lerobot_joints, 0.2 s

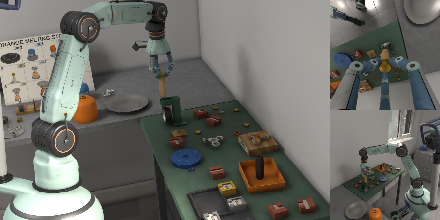R joints 19 13 79 4 77 -7, 474 -151 227, 0 0 -100, 98 -22 0, 21, tips 0 -18 147, 16 9 146, -16 10 146. Torso joints 148. Base. Camera -1299 -1098 1050, 79 42 -44, 43 -90 -9
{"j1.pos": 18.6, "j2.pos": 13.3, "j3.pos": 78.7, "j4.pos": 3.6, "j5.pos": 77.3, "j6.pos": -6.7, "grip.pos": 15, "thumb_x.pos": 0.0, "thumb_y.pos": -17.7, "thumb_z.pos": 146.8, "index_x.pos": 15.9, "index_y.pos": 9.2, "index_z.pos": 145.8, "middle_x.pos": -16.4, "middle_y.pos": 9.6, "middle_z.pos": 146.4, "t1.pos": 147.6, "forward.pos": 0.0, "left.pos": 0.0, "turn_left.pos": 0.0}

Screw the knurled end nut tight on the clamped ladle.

{"j1.pos": 18.5, "j2.pos": 13.0, "j3.pos": 79.0, "j4.pos": 3.4, "j5.pos": 77.0, "j6.pos": 18.5, "grip.pos": 4, "thumb_x.pos": 0.0, "thumb_y.pos": 6.4, "thumb_z.pos": 133.3, "index_x.pos": -10.0, "index_y.pos": -5.6, "index_z.pos": 129.0, "middle_x.pos": 10.7, "middle_y.pos": -6.6, "middle_z.pos": 127.0, "t1.pos": 147.7, "forward.pos": -0.1, "left.pos": 0.0, "turn_left.pos": 0.0}
